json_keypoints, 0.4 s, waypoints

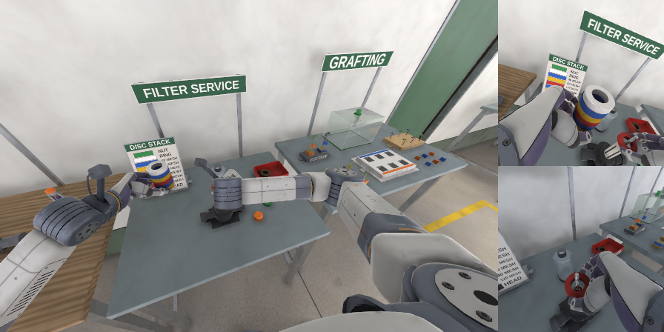R 558 -69 190, 45 37 -81, 64 -77 0, 33, tips 15 13 124, 15 77 125, 6 45 63, -10 43 56, -22 42 51. L 559 106 265, 27 -77 -57, -94 -33 0, 29, tips 14 -15 124, 16 -78 126, 5 -40 64, -10 -42 57, -22 -41 51. Base. Camera 130 -29 649, 71 -26 -65, -34 -94 0
{"right": {"points": [503.3, -114.2, 287.5, 540.9, -49.0, 190.4, 574.4, -89.5, 190.4], "thumb": [15.2, 13.2, 124.2], "index": [15.4, 77.1, 125.1], "middle": [6.3, 44.6, 62.9], "ring": [-10.0, 42.8, 56.0], "little": [-21.8, 41.8, 50.8]}, "left": {"points": [526.5, 199.0, 333.6, 536.2, 98.2, 264.7, 582.6, 114.6, 264.8], "thumb": [14.5, -14.5, 124.0], "index": [15.7, -77.6, 125.5], "middle": [5.3, -39.9, 63.9], "ring": [-9.7, -41.5, 56.6], "little": [-21.9, -41.5, 51.1]}, "base": [0.0, 0.0, 0.000]}

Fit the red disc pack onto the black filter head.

{"right": {"points": [502.6, -113.5, 255.7, 545.2, -54.0, 158.8, 569.1, -82.7, 158.9], "thumb": [16.2, 31.3, 121.3], "index": [17.0, 59.9, 122.0], "middle": [6.3, 44.6, 62.8], "ring": [-10.1, 43.0, 55.9], "little": [-21.4, 41.8, 50.7]}, "left": {"points": [526.2, 199.3, 333.9, 543.0, 101.0, 265.0, 575.4, 112.4, 265.1], "thumb": [16.4, -37.6, 119.5], "index": [18.0, -52.8, 120.2], "middle": [5.3, -39.8, 64.0], "ring": [-9.8, -41.7, 56.4], "little": [-21.6, -41.5, 51.1]}, "base": [0.0, -0.1, 0.000]}
